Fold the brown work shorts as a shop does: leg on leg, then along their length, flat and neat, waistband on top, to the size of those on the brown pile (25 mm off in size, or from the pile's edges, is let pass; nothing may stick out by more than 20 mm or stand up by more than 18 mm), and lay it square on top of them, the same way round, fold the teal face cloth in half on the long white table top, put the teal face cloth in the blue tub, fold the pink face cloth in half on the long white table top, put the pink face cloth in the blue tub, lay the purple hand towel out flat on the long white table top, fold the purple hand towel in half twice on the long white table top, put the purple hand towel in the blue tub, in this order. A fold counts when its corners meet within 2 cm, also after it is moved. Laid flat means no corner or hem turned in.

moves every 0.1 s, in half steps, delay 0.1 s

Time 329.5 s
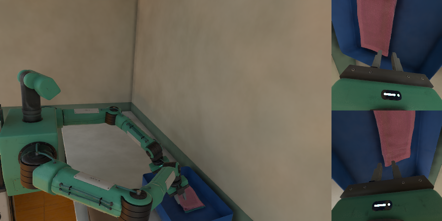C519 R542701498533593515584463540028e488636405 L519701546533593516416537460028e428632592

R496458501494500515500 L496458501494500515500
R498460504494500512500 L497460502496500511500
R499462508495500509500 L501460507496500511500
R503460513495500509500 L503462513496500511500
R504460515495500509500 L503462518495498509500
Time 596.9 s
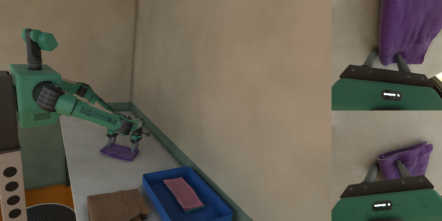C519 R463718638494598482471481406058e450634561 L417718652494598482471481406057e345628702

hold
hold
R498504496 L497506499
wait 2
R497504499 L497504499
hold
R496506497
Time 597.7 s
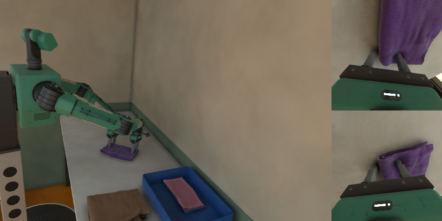C519 R463718638495598482471481406057e450634562 L417718652494598482471481406057e345629702

R498506496500500500497 L497506499500500500496
R498504496503500501500 L496504497
R497504495503500501495 L496504495500500500496
R497502493 L497504493
R497504493498500501496 L497502495498500501495
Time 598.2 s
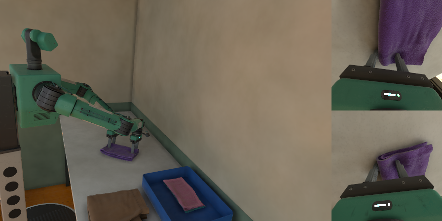C519 R462718638494598483471482406050e451634560 L417718652494598482471481406050e345629702

R497504493 L497504493
R497504495498500501494 L496504495496500502496
R497504493496500502500 L495502494
R497504493496500502496 L496504495496500502496
R497504493496500500500 L497504493496500500500
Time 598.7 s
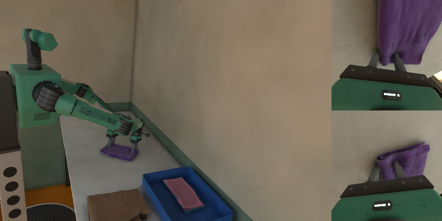C519 R462718637493598479471478407039e450634561 L416718651493597479471478407038e344630702

R497504493496500500495 L496504495496500500495
R496504491496500502500 L495504494496500502500
R497504493496500502495 L496504495495500503496
R497504493495500503500 L497504493495500503500
R497504493492500502495 L496504495495500503495
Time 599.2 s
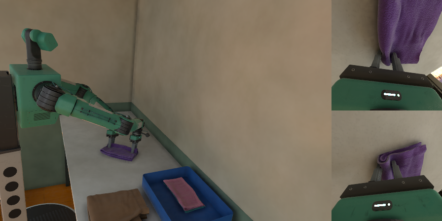C519 R462718635492596475472474408030e450634563 L416718650492596474472473408030e343631702

R497504493492500502500 L495504494493500503500
R497504493495500503500 L496504495495500503500
R497504493496500502500 L495504494496500502500
hold
hold
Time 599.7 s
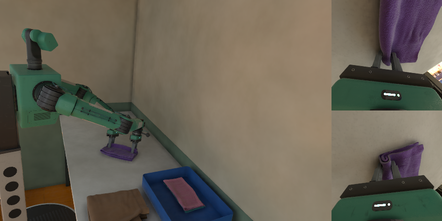C519 R461718635490595470472469409026e449634565 L416718649491595470472468409026e343632702

R498504496500500500497 L496504495500502500496
R497504495498502501500 L497504495498502501500
R498504492496502500493 L497504495495500503495
R498504492496500500500 L497504493491500504500
R499502494494500501496 L495504494491500504494
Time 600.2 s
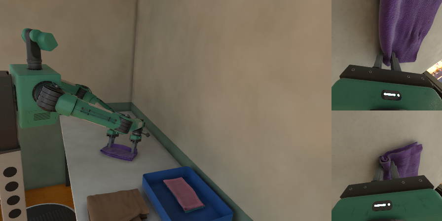C519 R461718634490594468472467410020e449634566 L415718648489594466472465411021e343633701

R499502494495500503500 L495504494488500503500
R497502495496500502494 L495502494488500503493
R497502493496500502500 L497502493486502504500
R498502492498500501493 L497504493485500505493
R498502492 L497504493485500505500
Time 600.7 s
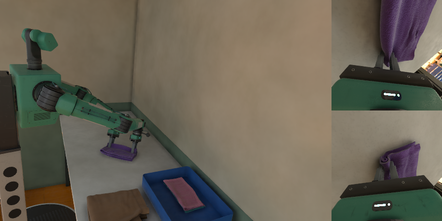C519 R461717634489593465472463411014e448634567 L415718647486588455473453416015e341637701

R497502493499500498493 L495504494483500506492
R497502493499500498493 L497504493486500504493
R499502494500500500494 L496502495491500504494
R499504494500500500494 L495504494495500503493
R500504496500502500494 L496504495498500501494
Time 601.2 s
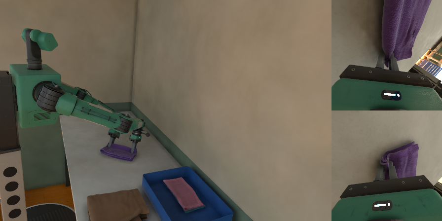C519 R461717633489593464472463411013e448634567 L415718647483583447475444421012e341640699

hold
hold
hold
R499498494 L496498495503500501500
R498492492 L497492493504500500500
R498484490 L497482493506502499500
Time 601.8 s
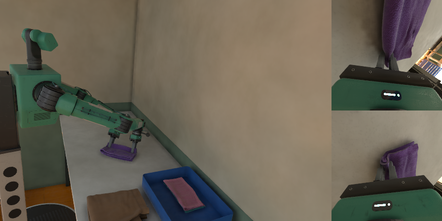C519 R461716633489593465472463412012e449634566 L415717646483584448475445420012e341639700

R497476488502498499500 L495474494508502498500
R497470488504498498500 L494470492510500498500
R495468489504500498500 L495468489514500496500
R494468487504500500500 L494468487517500494500
R493470486504500500500 L494470487517500494500
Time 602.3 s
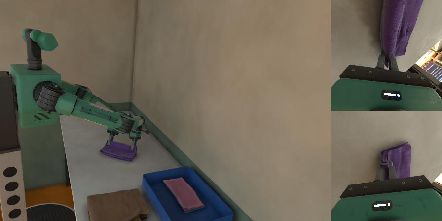C519 R460709630490594467472466410011e453630560 L414710644486590458473455415011e341633703

R495472485505500497500 L493470486519500493500
R495472485505500497500 L493470486519500493500
R493470486506500499500 L493472486520500495500e519462502
R492470484504500500500 L493472486522500494500e522464499
R494470483504500498500 L493472486522500494500e521468497
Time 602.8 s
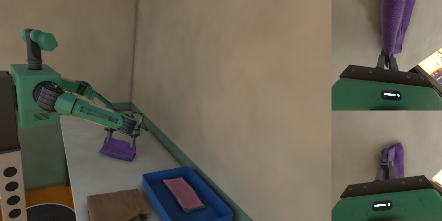C519 R459702626491596472472471409011e456627551 L413702640492596475471473408011e344624704

R495470485505500497500 L492472484522500494500
R493470486505500497500 L493470486523502493500
R493470486506500499500 L493470486523502492500
R495470485506500499500 L491470486523500492500
R494470487505500497500 L493468490523500493500
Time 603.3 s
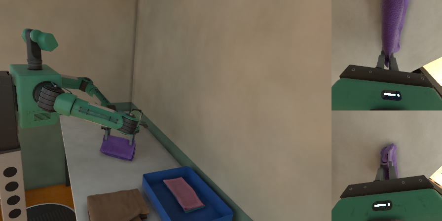C519 R458694622493597477472476407011e459624543 L412694636498600495470494405011e350615702

R496468491505500497500 L494466492520500495500
R497466493505500497500 L494466492518500496500
R497466495505500497500 L496468495515500495500
R496468495505500497500 L496470495514500496500
R496474497 L496476497510500498500
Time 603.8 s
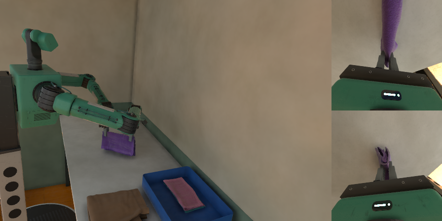C519 R457686620495598482471481406011e460620538 L411686634503599510470511405011e356608699

R496482497503500501500 L496482500508500498500
R496490500 L496490502
hold
hold
R498498501
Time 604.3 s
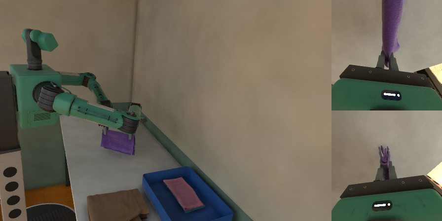C519 R457683620494598483471482406011e461619537 L411683634503599513470514405011e357606699

hold
hold
hold
hold
hold
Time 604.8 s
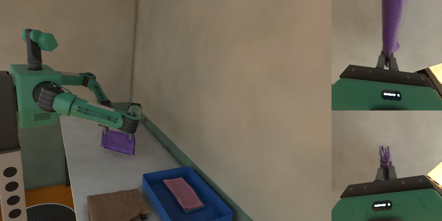C519 R457683620494598483471482406011e461619537 L411683634503599513470514405011e357606699

hold
hold
hold
hold
hold
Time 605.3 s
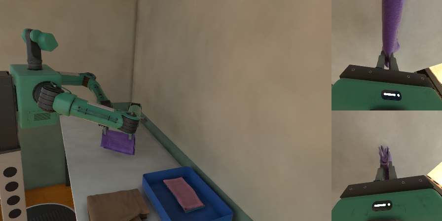C519 R457683620494598483471482406011e461619537 L411683634503599513470514405011e357606699

hold
hold
hold
hold
hold
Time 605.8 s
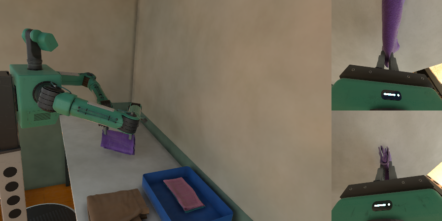C519 R457683620494598483471482406011e461619537 L411683634503599513470514405011e357606699

R499492503501502497500 L499492503502502499500
R500486504 L500486509502504499500
R499478507500504500500 L502480514500504500500
R501472511500506500500 L502474519500504500500e492480511
R502470514502506499500 L504470522502506499500e489476514
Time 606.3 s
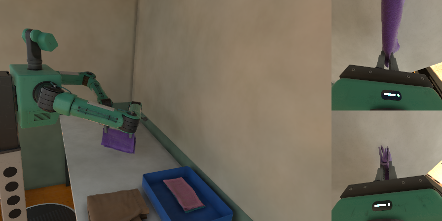C519 R457680621494598483469482407011e461618537 L412680636504599513468514406011e356604700

R501470515502506499500 L505470524502508499500e487478515
R500470513501506497500 L505470524500508500500e485480516
R501468515501508497500 L506470526500506500500
R501470515500508500500 L506472528502506499500
R503472516500508500500 L508472527502508499500
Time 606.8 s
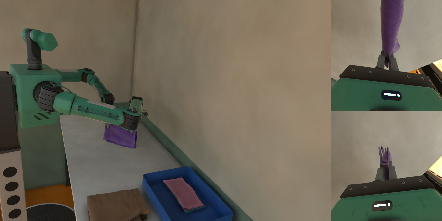C519 R458672626494599484462483409011e461614541 L414672644505599513462514409011e352597704

R501474517502508499500 L508474527500508500500
R501474517502508499500 L506474528500508500500
R501474517501508497500 L507474530501510497500
R501474517501510497500 L509474529501510497500
R500474518500510500500 L508476532500508500500
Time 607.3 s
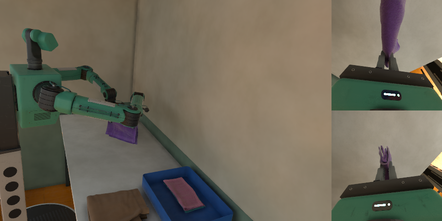C519 R459665630493599486455484412011e461612545 L417665652507599513455514412011e348594707

R502476519500508500500 L508478532500508500500
R502480519502508499500 L510478531500510500500
R500480520502510499500 L510480531502510499500
R500480520501510497500 L510480531502510499500
R500480520499510498500 L511482532500510500500e488486508
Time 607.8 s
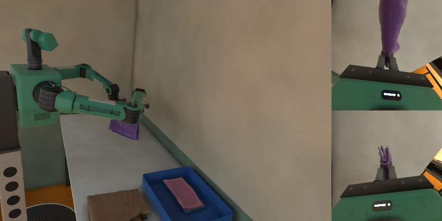C519 R460660636493599487448485416011e461609550 L420660660507599512447514416011e344591710

R502482519500510500500 L512482534499510498500
R501484522502510499500 L512482534501510497500
R501484522502510499500 L511484532502510499500
R501486522502510499500 L511488532500510500500
R501488522501510497500 L511490532500510500500
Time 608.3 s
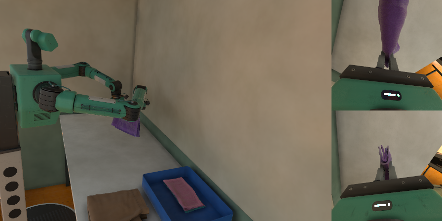C519 R461656642491599488440485421011e460608555 L424656670509599511440514421011e341589712

R501490522501510497500 L512490534500510500500
R501492522502510499500 L513490533500510500500
R501492522502510499500 L513492533502510499500
R501492522500510500500 L513492532501510497500
R500492520500510500500 L511492528499510498500
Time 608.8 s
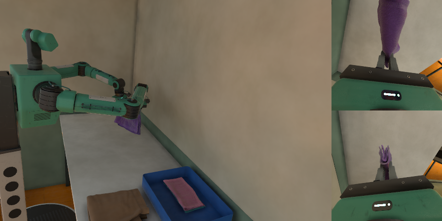C519 R462654648491599490433486427011e458607561 L428654679510599510433514427011e339589713

R499494516501508497500 L508496523500508500500
R500496509 L505498515502506499500
R499498503500502500500 L503496505
hold
L497498499500500500500
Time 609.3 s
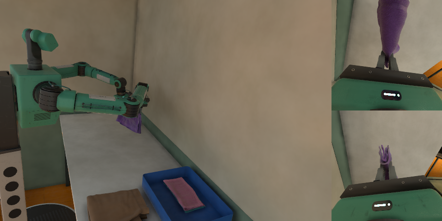C519 R463654651491599490431486429011e458606564 L429654683511599510430515430011e339589713

L497498499
hold
hold
B500496498
B500489494
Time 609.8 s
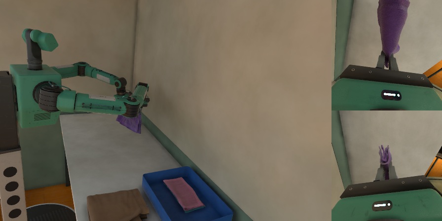C519 R463654650491599490430486429011e458606563 L430654683511599510430514430011e340589713

B501479490
B501469485
B500460481
B500453477
B500446473
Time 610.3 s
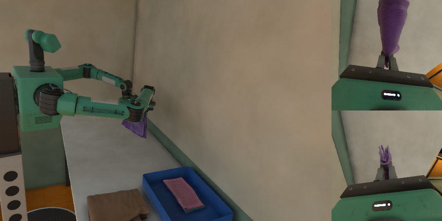C519 R479654626490599490426486434011e468607539 L448654661511599509426514434011e360589697

B500441470
B500436469
B500433467
B500432466
B500432465
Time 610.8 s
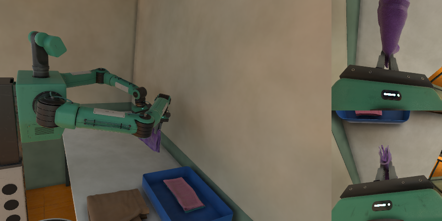C519 R503654583489599492420486442011e482606503 L476654621512599508420514442011e388589670

B500433466
B500435468
B500439470
B500443472
B501450475
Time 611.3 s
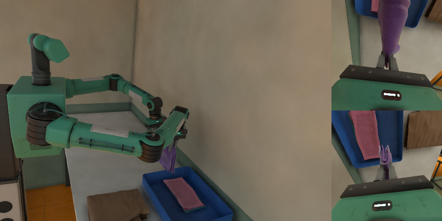C519 R526654526488599493413487453011e495606445 L504654567513599507413514454011e426589624

B501458479
B500466483
B500475487
B500484492
hold
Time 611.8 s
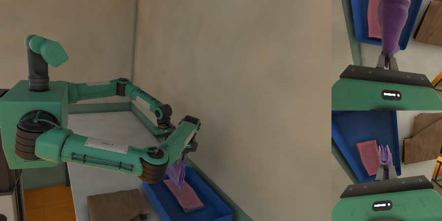C519 R534654500488599494410487458011e498606422 L514654543513599506410515459011e440589604

hold
hold
B500499500
hold
hold
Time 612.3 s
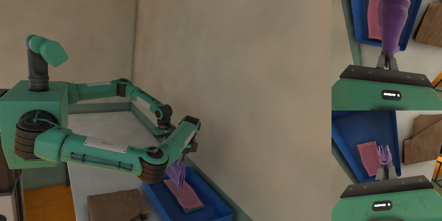C519 R533654501488599494410487458011e498606421 L514654543513599505410514459011e440589603

hold
hold
hold
hold
hold
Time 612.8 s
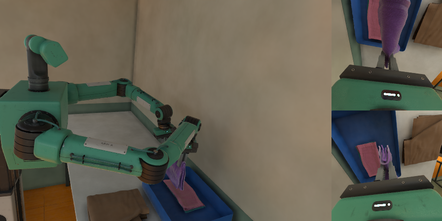C519 R534654500488599494410487458011e498606421 L514654543513599506410514459011e440589603

hold
hold
hold
hold
hold
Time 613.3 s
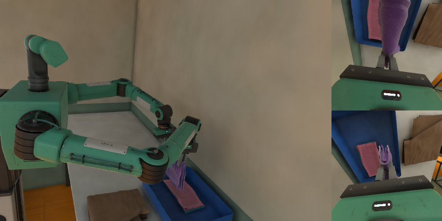C519 R534654500488599494410487458011e498606421 L514654543513599506410514459011e440589603

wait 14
R497500500 L497500500
R497510500e500514506 L497510500e503516497
R499524499e500530506 L497524500e503530497
R499538499e500544506 L499538499e504544496
R499548499e500548506 L499548499e504552496
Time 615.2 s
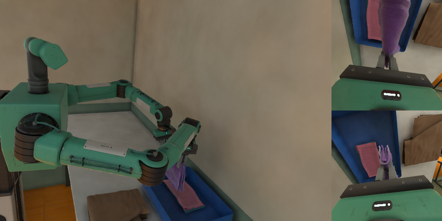C519 R534658500488599494410487458011e498612421 L514658543513599506410515459011e440594603

R497558500e500554506 L497558500e504558496
R497552500e500550506 L497552500e503554497
R496544499e500546506 L497542500e503548497
R496540499e500544506 L497540500e503546497
R499538499e500544506 L497538500e503544497
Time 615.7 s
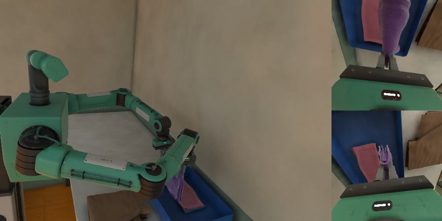C519 R533672500488599494410487458011e498625421 L514672543513599506410514459011e440608603

R499536499e500544506 L499538499e504544496
R497528500e500540506 L499528499e503540497
R497516500e500524506 L497514500e503526497
L497502500
hold
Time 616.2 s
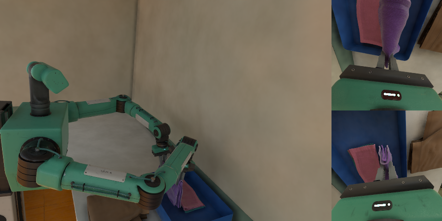C519 R534680500488599494410487458011e498633421 L514680543513599506410514459011e440615603

hold
hold
hold
hold
hold
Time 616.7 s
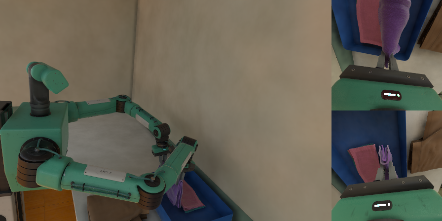C519 R534680500488599494410487459011e498633421 L514680543513599506410514459011e440615603

hold
R499498501499500501500 L496498501503500497500
R499500507499500504500 L494500506503500494500
R500502511497500506500 L493504510504500490500
R500504514496500507500 L493506513507500487500
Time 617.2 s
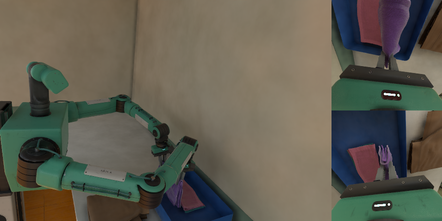C519 R534680501486599493410484458011e498633424 L514680543516598507411518459011e439615605

R503506514497500509500 L495506511508500486500
R506506511496500510500 L496506510507498484500
R506508508496500507500 L497508506505498489500
R509508506497500503500 L500510503504500493500
R510510504 L506510500503500494500
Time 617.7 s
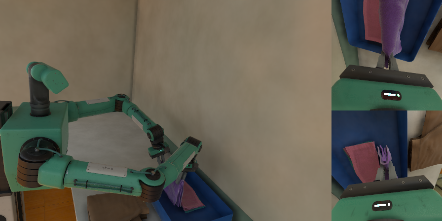C519 R535683505479597490412476459011e497633432 L513683546527595513414530459011e437615607

R513512501500500503500 L510510501503500494500
R511512503 L514512503
R511512503499500501500 L514512503501500496500
R513512501 L514512503
R513510501 L514510503
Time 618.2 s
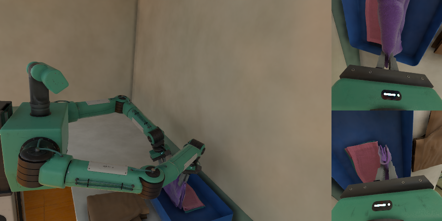C519 R539686506477597489413474459011e497634437 L517686547530594515415534459011e438618605

R513510501 L513510501
R513510501 L513510501
R513510501 L514510503
R513510501 L514508503
R513510501 L516508501
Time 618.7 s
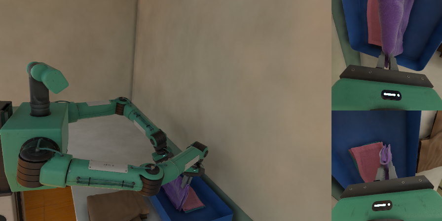C519 R544690507477597489413474459011e496634442 L521690548530594515415534459011e440620603

R513508501 L516508501
R513508501 L516510501e510504487
R513510501 L513510501
R513510501 L513508501500500500500
R513508501 L513510501499500501500
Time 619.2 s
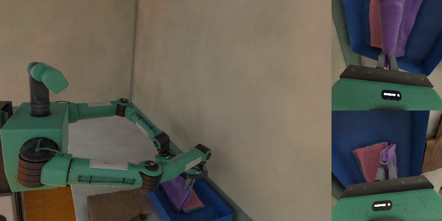C519 R548693507477597489413474459011e494635448 L525693548530594515415534459011e442621601

R513508498500500497500 L514510500499500501500
R511510500 L514510500500500503500
R510510498501500499500 L513508501500500503500
R507508498 L511506500499500501500
R504504499 L508504500499500501500
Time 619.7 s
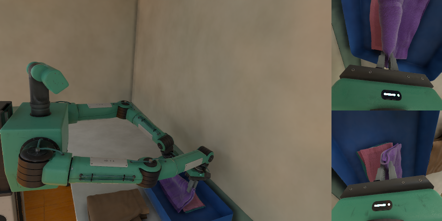C519 R552696508478597490413475458011e493635454 L529696549527595514414530459011e444624598

R501502499 L506502500
R499500499
hold
hold
hold
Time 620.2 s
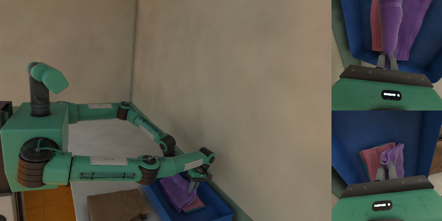C519 R553697508478597490413476458011e492635456 L531697549527596513414530459011e445624597

hold
R493496496
R491496494
hold
hold
hold
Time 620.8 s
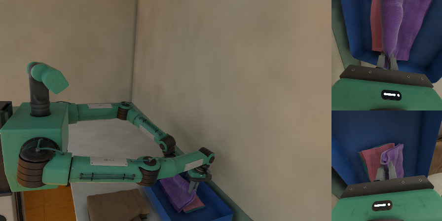C519 R553697508478597490413476458011e492635455 L531697549527596513414530459011e445624597

hold
R496498499 L500500500499500501500
R499500499501500499500 L503502500
R501502499500500497500 L504504501499502501500
R501504499501500496500 L507504501499502504500
R503506500 L509506503497500506500
